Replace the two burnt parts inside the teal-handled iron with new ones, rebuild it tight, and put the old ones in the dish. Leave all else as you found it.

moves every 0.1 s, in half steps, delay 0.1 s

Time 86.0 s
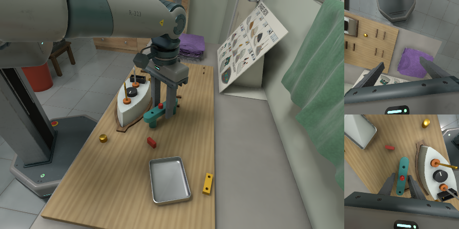C542 R494599360500600500428500570046e434511303 L499549478500600500472500596128e430497526

R496432505500498500500
R493406507500496500500
R474404519500484500500
R447418540500466500500e488476503
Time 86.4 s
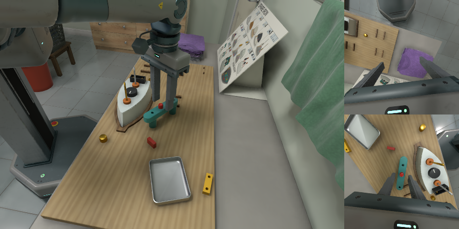C542 R493587361500600500427500568046e432507303 L499549478500600500472500596128e430497526

R422446560500448500540
R404474573498436501540
R401498576498432501540
R404512573500434500540
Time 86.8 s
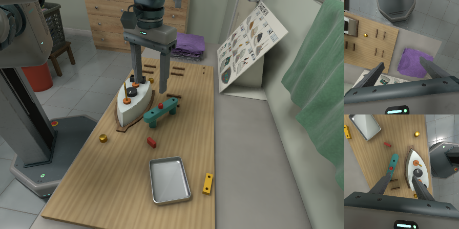C542 R480581371500600500410501543086e430504303 L499549478500600500472500596128e430497526

R420520561500446500534
R440522544501460502500
R461518529501474502500
hold
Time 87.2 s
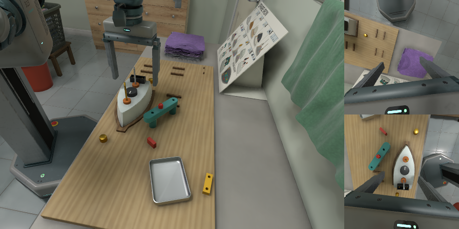C542 R470584379500600499402501518120e432503305 L499549478500600500472500596128e430497526

hold
hold
hold
hold
R497518502
